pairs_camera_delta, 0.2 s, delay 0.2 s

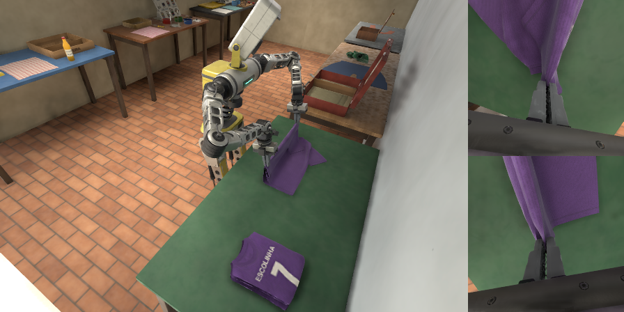R 163 37 1211, 16 81 57, 84 19 -50, 4. L 389 -208 1500, 15 81 57, -84 -19 50, 3. Base. Camera 1752, 5 -74 -67

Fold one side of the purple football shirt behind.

R: position x=-38 y=+13 z=+41 rotation rx=+0.0 ry=-0.1 rz=+0.1 grip=+2 | L: position x=-38 y=+13 z=+41 rotation rx=+0.1 ry=+0.0 rz=+0.1 grip=-3
